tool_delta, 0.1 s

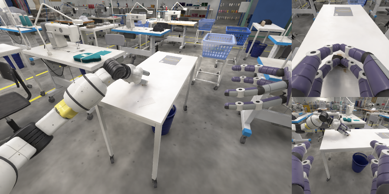R 380 290 486, -80 30 53, 54 -5 84, 202, tips 29 -117 235, 29 116 235, -29 116 235, -29 -116 235. L -23 455 873, 41 52 75, 88 0 -48, 0, tips 29 8 235, 29 -10 236, -29 -11 236, -29 14 235. Camera 1265, 0 59 81, 100 0 0

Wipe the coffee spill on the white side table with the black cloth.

R500500500500500500500 L502518505500499500500t500470484i500546473m500544475r500456476
